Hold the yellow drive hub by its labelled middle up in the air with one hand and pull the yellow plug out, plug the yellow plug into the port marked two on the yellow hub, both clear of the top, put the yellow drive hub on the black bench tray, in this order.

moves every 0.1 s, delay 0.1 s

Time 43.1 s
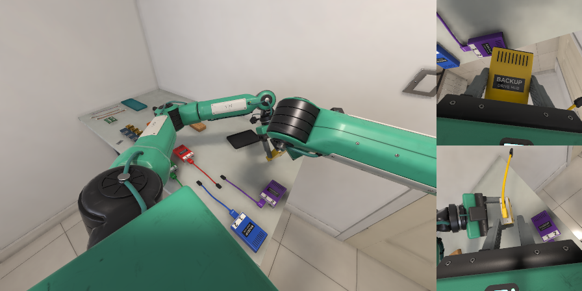C541 R555575339540572556542540419029e612542258 L561603355532583454591487540070e452574376

hold
R500499498
hold
hold
R501502503
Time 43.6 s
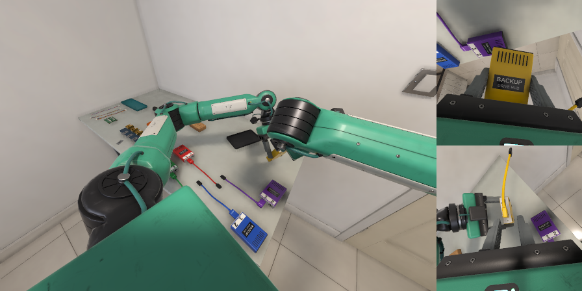C541 R555575339540572556542540418029e612542258 L561603355532583454591487540070e452574376

R503505508500499499500
R506510513
R507513516
R508514514
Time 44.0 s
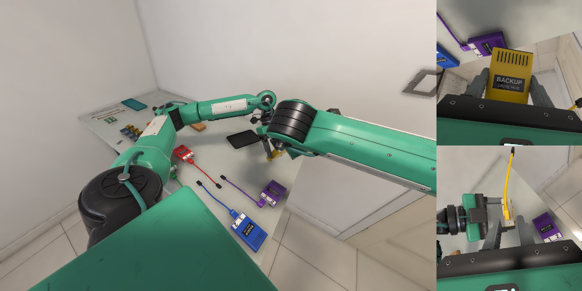C541 R557579343541572556543539419029e611544259 L561603355532583454591487540070e452574376

R508513510500500499500
R506510506
R504506504
R501502502
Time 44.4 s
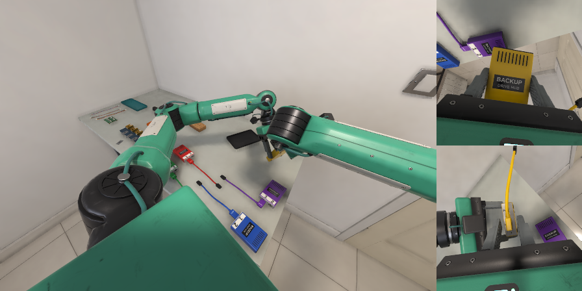C541 R560584348541572556543538419029e611547260 L561603355532583454591487540070e452574376

R500500499
R500499498
R500499498500500500472
hold
